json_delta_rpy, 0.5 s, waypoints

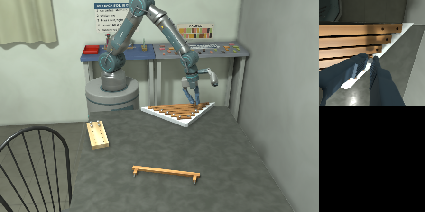R 494 305 827, 13 15 -98, 62 76 20, 11. Base. Camera 1700 -596 1584, -78 43 -46, 48 88 0

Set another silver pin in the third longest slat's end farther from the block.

{"arm": {"position": {"x": 3.7, "y": 29.0, "z": -1.7}, "rotation": {"roll": 0.4, "pitch": -0.1, "yaw": -0.2}, "grip": 0.00}, "base": {"forward": 0.0, "left": -0.4, "turn_left": 0.0}}
